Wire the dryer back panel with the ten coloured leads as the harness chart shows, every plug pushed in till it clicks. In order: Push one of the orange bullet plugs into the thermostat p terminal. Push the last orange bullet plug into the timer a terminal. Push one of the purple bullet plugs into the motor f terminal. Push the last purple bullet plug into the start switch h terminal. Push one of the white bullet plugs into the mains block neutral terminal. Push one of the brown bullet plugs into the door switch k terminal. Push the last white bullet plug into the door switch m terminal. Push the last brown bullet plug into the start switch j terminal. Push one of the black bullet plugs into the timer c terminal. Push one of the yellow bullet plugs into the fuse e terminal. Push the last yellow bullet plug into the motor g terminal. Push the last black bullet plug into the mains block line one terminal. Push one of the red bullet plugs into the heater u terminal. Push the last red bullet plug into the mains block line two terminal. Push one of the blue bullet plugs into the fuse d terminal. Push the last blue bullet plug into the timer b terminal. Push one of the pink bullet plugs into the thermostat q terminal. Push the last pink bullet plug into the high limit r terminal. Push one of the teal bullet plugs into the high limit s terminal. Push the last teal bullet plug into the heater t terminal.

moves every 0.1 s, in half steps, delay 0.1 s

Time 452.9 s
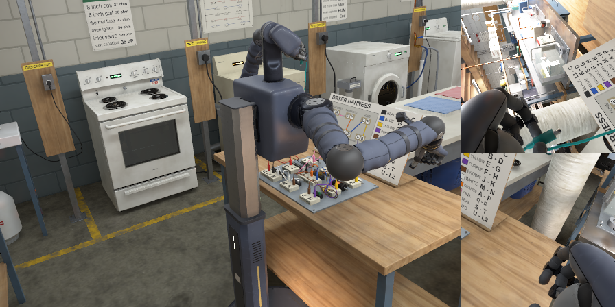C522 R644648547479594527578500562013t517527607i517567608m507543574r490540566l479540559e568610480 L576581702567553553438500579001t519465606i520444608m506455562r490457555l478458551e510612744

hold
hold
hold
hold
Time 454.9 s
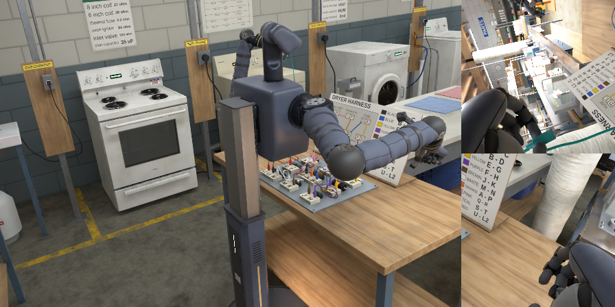C522 R644648547479594527578500562013t517527607i517567608m507543574r490540566l479540559e567610480 L560582741585548521475503597000t519465606i519444607m506455563r490457556l478458551e493628738

L466544596500524497500e458474496
L470560585499524498500e459474495
L474578570500520500500e467488492
L478592555500514500500e476504490
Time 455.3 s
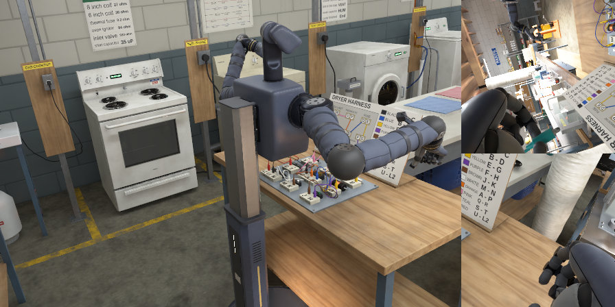C522 R644648547479594527578500562013t517527607i517567608m507543574r490540566l479540559e567610480 L553593761589546503494504600000t519464605i519444607m506455563r490457556l478458551e484624737

L486600539500510500500e481518487
L492604526501506502500e481526484
L494598516501504502500e477524482
L497590510e484526484
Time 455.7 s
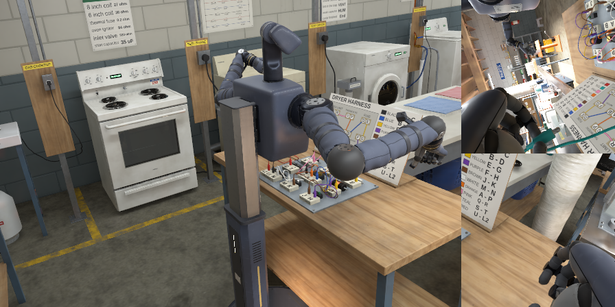C522 R644648547479594527578500562013t517527607i517567608m507543574r490540566l479540559e567610480 L550615768589545497501504600000t519464605i519444607m506455563r490457556l478458551e480629733

L498572504e494530485
L500552500t502484492i504516488r500500499e499526488
L499528498t501487494i503513491m500500499
Lt500492497i502510494l501500499
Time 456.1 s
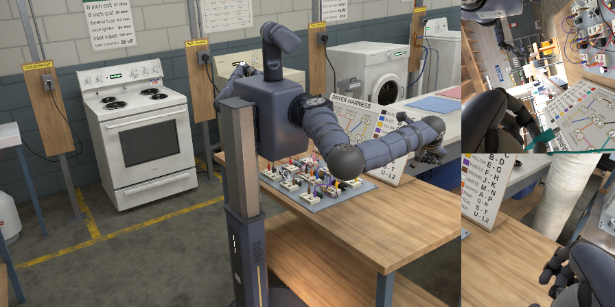C522 R644648547479594527578500562013t517527607i517567608m507543574r490540566l479540559e567610480 L550629769589545497502504600000t519465606i519444607m506455563r490457556l478458551e479634731

L500500500i502509494
Ll501500500
Lm500500501
hold
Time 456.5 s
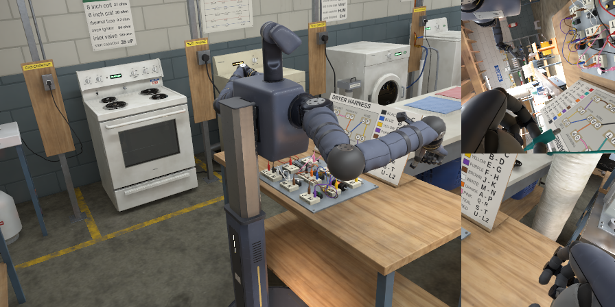C522 R644648547479594527578500562013t517527607i517567608m507543574r490540566l479540559e567610480 L550630769589545497502504600001t519465606i519444608m506455562r490457555l478458550e479634731

hold
hold
hold
hold
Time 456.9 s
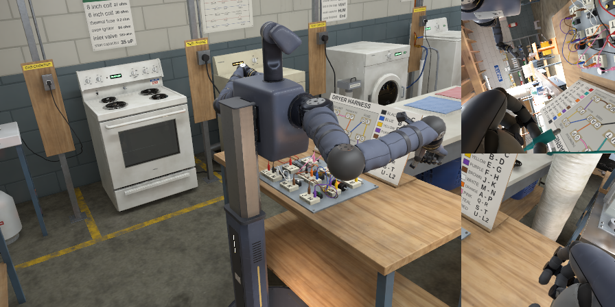C522 R644648547479594527578500562013t517527607i517567608m507543574r490540566l479540559e567610480 L550630769589546497502504600001t519465606i519444607m506455563r490457555l478458550e479634731

L502502496
L509516486
L522534472502500499500
L534554455
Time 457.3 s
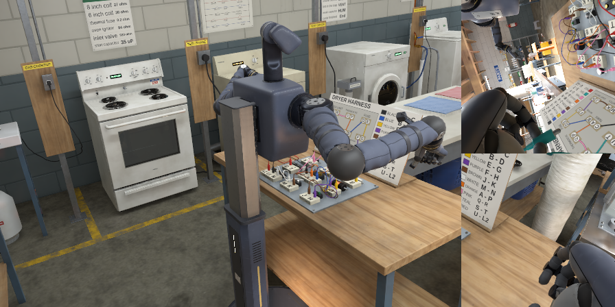C522 R644648547479594527578500562013t517527607i517567608m507543574r490540566l479540559e567610480 L552633766589545497501503600001t519465606i519444607m506455563r490457555l478458550e479638729

L545570443503500500500e496558464
L548576436t501490495i502510493e495556462
L548576436503502500500t501488494i503512491e498554460
L548578436t501486493i503514490e501552460
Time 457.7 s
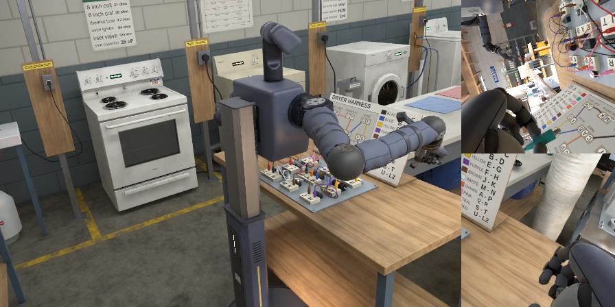C522 R644648547479594527578500562013t517527607i517567608m507543574r490540566l479540559e567610480 L562649753589546498502501600000t519465606i519444607m506455563r490457555l478458550e479651721

L548576436503500498500t502484491i504516488e502548459
L548576436t502482490i504518487
L548576436503500500500t502480488i504519485
L548576436503500500500i505519485
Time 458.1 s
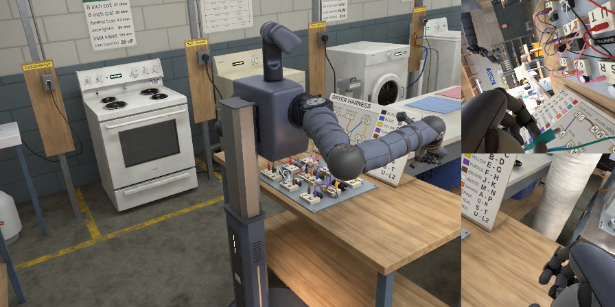C522 R644648547479594527578500562013t517527607i517567608m507543574r490540566l479540559e567610480 L573666739589545499502499600000t519465606i519444607m506455563r490457555l478458550e480661712

L548576436503500500500
L547578439503500500500
L544580441503500500500
L535580450
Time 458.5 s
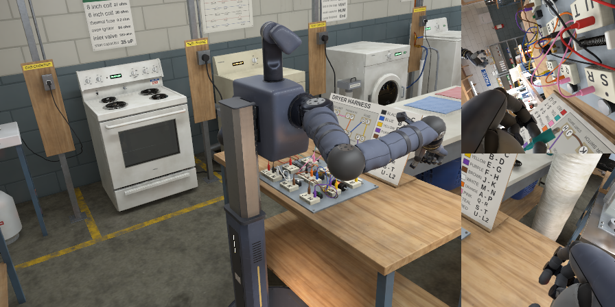C522 R644648547479594527578500562013t517527607i517567608m507543574r490540566l479540559e567610480 L584684725589546500501497600000t519464606i519444607m506455563r490457555l478458550e483669703

L525576460502500499500
L517564473
L510550483t502482490i505518486
L504528492t501484492i504516488
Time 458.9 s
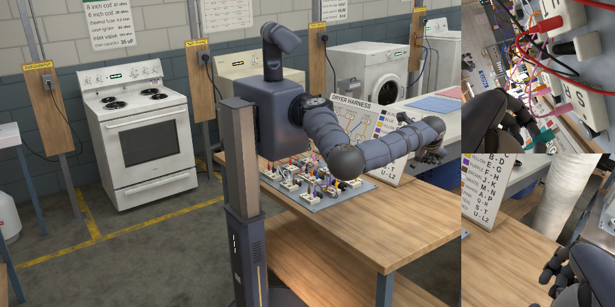C522 R644648547479594527578500562013t517527607i517567608m507543574r490540566l479540559e567610480 L588698719589545500502496600000t519464606i519444607m506455563r490457555l478458550e486674697

Lt501489495i503513491m500500499
Lt500493497i502510494
hold
hold
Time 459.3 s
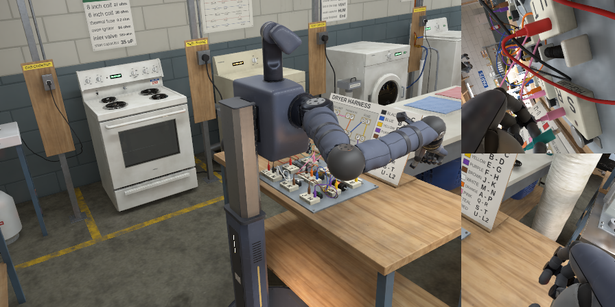C522 R644648547479594527578500562013t517527607i517567608m507543574r490540566l479540559e567610480 L589699718589545500501496600001t519465606i519444607m506455562r490457555l478458550e486674696

hold
hold
hold
hold
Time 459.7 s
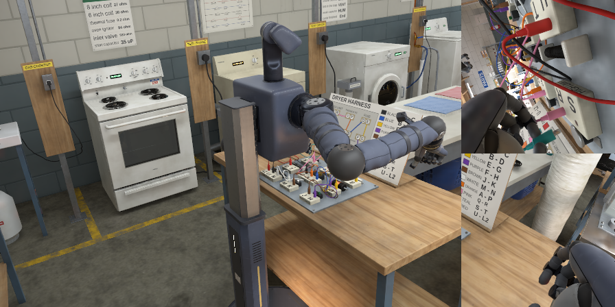C522 R644648547479594527578500562013t517527607i517567608m507543574r490540566l479540559e567610480 L589699718589545500501496600001t519465606i519444607m506455562r490457555l478458550e486674696

hold
hold
hold
hold
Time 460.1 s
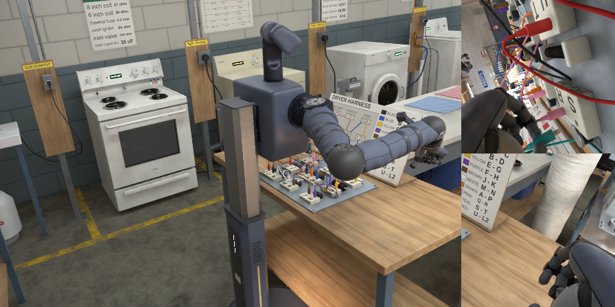C522 R644648547479594527578500562013t517527607i517567608m507543574r490540566l479540559e567610480 L589699718589545500501496600001t519465606i519444607m506455562r490457555l478458550e486674696

hold
hold
hold
hold
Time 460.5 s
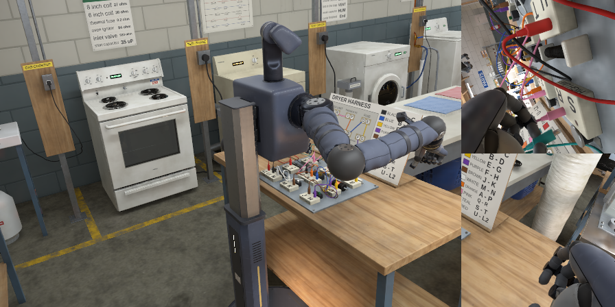C522 R644648547479594527578500562013t517527607i517567608m507543574r490540566l479540559e567610480 L589699718589545500501496600001t519465606i519444607m506455562r490457555l478458550e486674696

hold
hold
hold
hold
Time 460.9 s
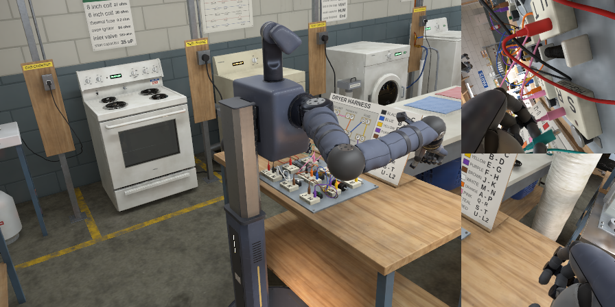C522 R644648547479594527578500562013t517527607i517567608m507543574r490540566l479540559e567610480 L589699718589545500501496600001t519465606i519444607m506455562r490457555l478458550e486674696

hold
hold
hold
hold
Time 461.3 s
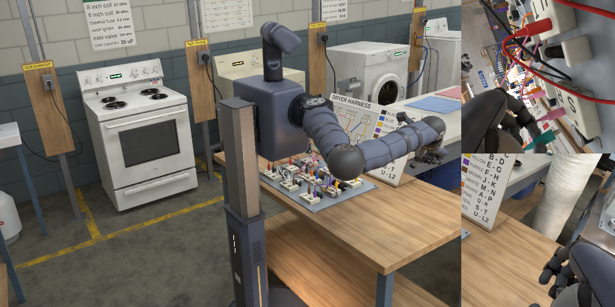C522 R644648547479594527578500562013t517527607i517567608m507543574r490540566l479540559e567610480 L589699718589545500501496600001t519465606i519444607m506455562r490457555l478458550e486674696

hold
hold
hold
L498508501
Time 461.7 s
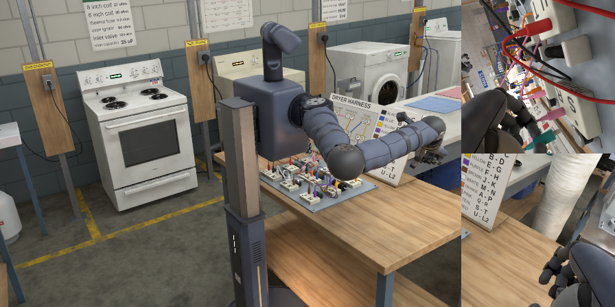C522 R644648547479594527578500562013t517527607i517567608m507543574r490540566l479540559e567610480 L589699718589545500501496600001t519465606i519444607m506455562r490457555l478458550e486674696

L500514500498502501500t500491496i502510493m500500501
L500518500
L500516500
L500510500
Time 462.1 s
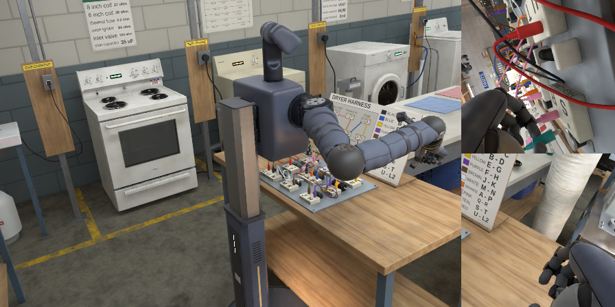C522 R644648547479594527578500562013t517527607i517567608m507543574r490540566l479540559e567610480 L588703719589546499502497600001t518465606i519444607m506455563r490457555l478458550e487674696

L500504500
hold
hold
L502502499
L502506499498498501500
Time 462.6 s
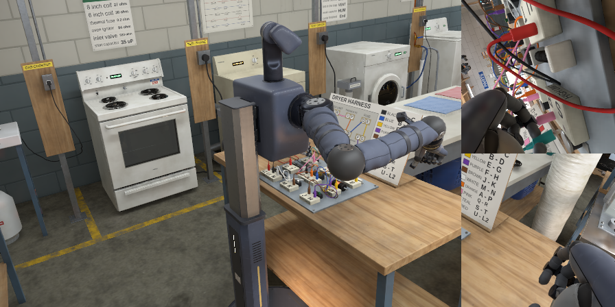C522 R644648547479594527578500562013t517527607i517567608m507543574r490540566l479540559e567610480 L589703718589546499502497600001t518465606i519444607m506455563r490457555l478458550e487675696

L500506500
L500506500
L500508500
L500508500
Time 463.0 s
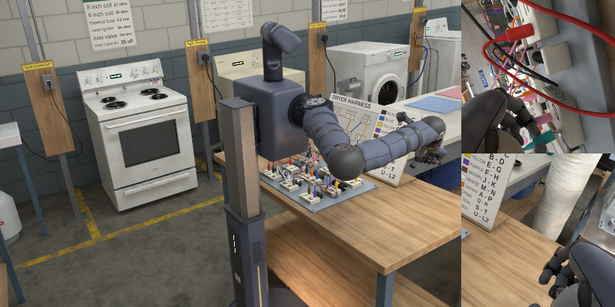C522 R644648547479594527578500562013t517527607i517567608m507543574r490540566l479540559e567610480 L589705718589546500502498600001t518465606i519444607m506455563r490457555l478458550e487675695

hold
Lt502488494i503513491
Lt502486493i503515489
Lt502483491i504517487
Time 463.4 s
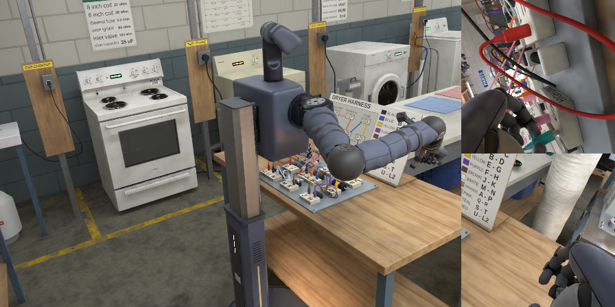C522 R644648547479594527578500562013t517527607i517567608m507543574r490540566l479540559e567610480 L589705718589546500501498600001t518465606i519444607m506455563r490457555l478458550e488675695

Lt503480489i505519485
L496504501t503478487i505521483
L493504500
L490506500
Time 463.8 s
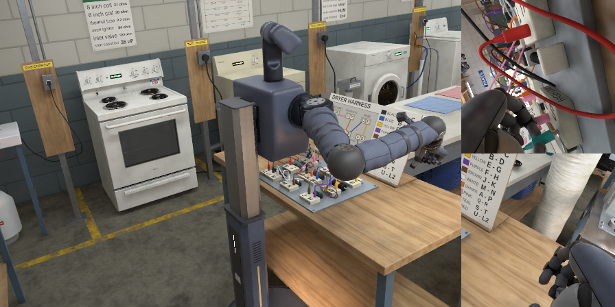C522 R644648547479594527578500562013t517527607i517567608m507543574r490540566l479540559e567610480 L588705718589546500501498600000t518464606i519444607m506455563r490457555l478458550e487675695

L488506501
L490508503
L492510503500500500500
L492512503
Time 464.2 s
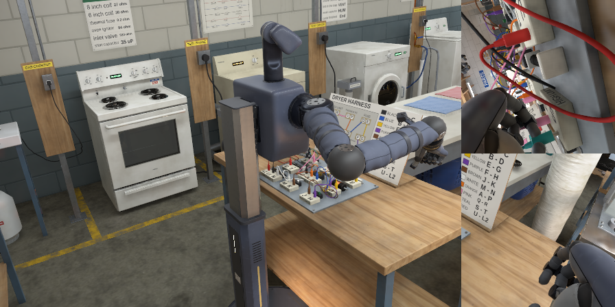C522 R644649546479594527578500562013t517527607i517567608m507543574r490540566l479540559e567609480 L588705718589545500502498600000t517464606i519444608m506455563r490457555l478458550e487675695

L492514503
L494516505
L494518505
L495520504
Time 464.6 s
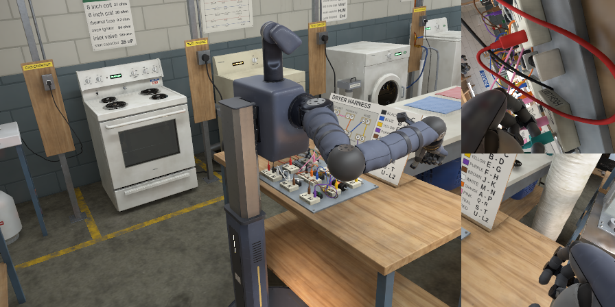C522 R644649546479594527578500562013t517527607i517567608m507543574r490540566l479540559e567609480 L587706718590545500501498600000t516464606i519444608m506455563r490457555l478458550e487675695

L494522505
L494524505
L496524505t505479485i505521483
L498518504
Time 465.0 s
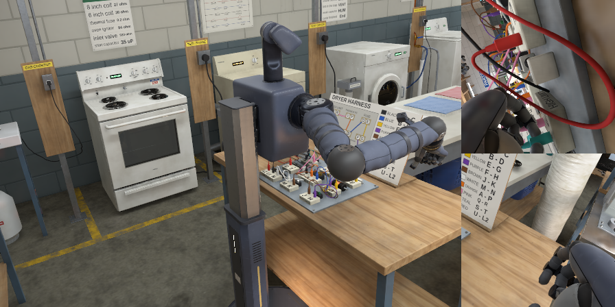C522 R644649546479594527578500562013t517527607i517567608m507543574r490540566l479540559e567610480 L587708719589545500501498600000t515464605i518443608m506455563r490457555l478458550e487675695

hold
hold
L498510501t503489494i503512493
L500504500t500500501i500501500
L500502500t500501500i500499500
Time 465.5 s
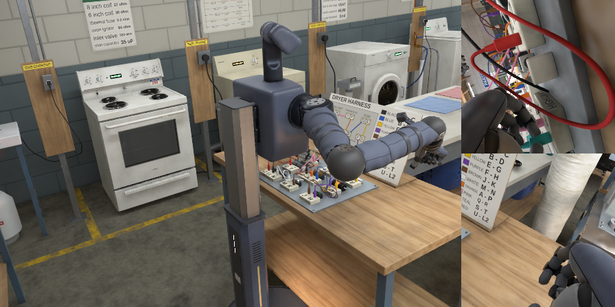C522 R644648547479594527578500562013t517527607i517567608m507543574r490540566l479540559e567610480 L587708718589545500501498600000t515464605i518443608m506455563r490457555l478458550e487675695

L500500500t500503501i500497500
L503498500t500504501i500497500
L502496499t500508500i499491499m500501503r500501502l500501501
L500494500t501508501m500501506r500502506l501502505
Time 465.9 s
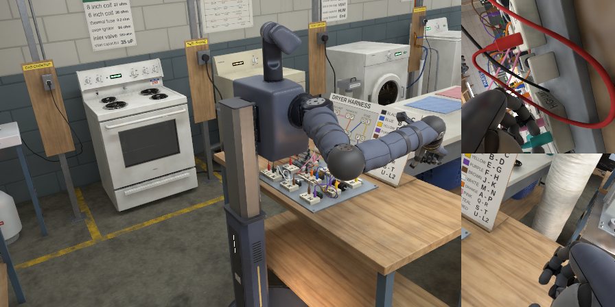C522 R644648547479594527578500562013t517527607i517567608m507543574r490540566l479540559e567610480 L587707718589546500501498600008t515469606i518438608m506455563r490457556l478458551e487675695

L498494501t502504500r500501504l500502504
Lm500500506r500503504l500502506
Lm500500505r500501505l500501504
Lm500501505l501501504
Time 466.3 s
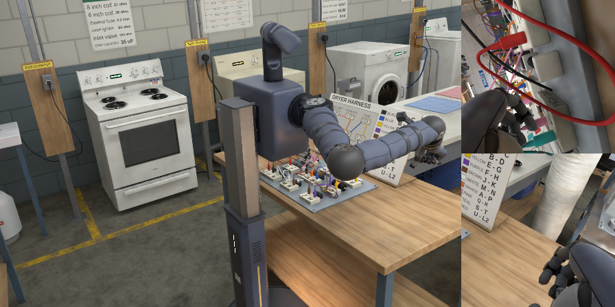C522 R644648547479594527578500562013t517527607i517567608m507543574r490540566l479540559e567610480 L587706719589546500501498600014t517474606i517433607m506456571r490460562l478461557e487675695

Lr500499503l501500502
L497496500r500500502
L488476501
L477454502498498501500
